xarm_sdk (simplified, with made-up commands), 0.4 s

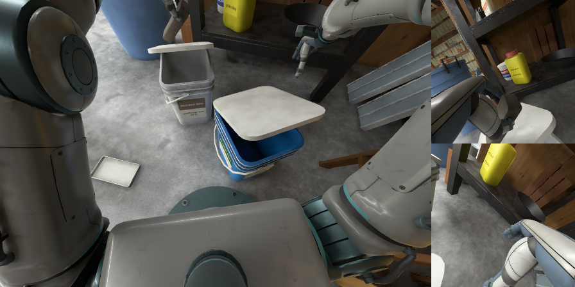R 606 -394 448, 0 1 -100, 94 -33 0, 93, tips 15 -10 122, 21 103 119, 4 105 123, -13 105 119, -28 101 98. L 742 29 586, 25 -35 -90, -92 21 -34, 34, tips 15 -23 122, 21 -72 123, 5 -72 124, -12 -67 119, -28 -66 108. Camera 114 -9 798, 47 -6 -88, -13 -99 0
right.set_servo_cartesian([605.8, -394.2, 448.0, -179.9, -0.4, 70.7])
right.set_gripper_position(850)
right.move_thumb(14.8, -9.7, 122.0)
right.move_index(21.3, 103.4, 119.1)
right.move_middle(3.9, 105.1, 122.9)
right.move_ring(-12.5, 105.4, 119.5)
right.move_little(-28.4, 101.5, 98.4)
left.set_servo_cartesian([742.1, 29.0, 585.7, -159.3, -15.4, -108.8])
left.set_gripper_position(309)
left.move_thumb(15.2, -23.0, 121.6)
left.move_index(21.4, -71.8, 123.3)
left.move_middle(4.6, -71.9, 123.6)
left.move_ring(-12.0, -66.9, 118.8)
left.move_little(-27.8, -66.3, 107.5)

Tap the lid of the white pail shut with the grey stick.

right.set_servo_cartesian([605.8, -394.1, 448.1, -179.9, -0.3, 70.7])
left.set_servo_cartesian([715.3, 29.6, 523.6, -160.0, -15.0, -108.6])
left.set_gripper_position(172)
left.move_thumb(17.8, -55.9, 107.7)
left.move_index(20.3, -49.9, 118.3)
left.move_middle(4.5, -58.4, 119.1)
left.move_ring(-11.7, -66.5, 118.8)
left.move_little(-27.8, -66.2, 107.5)
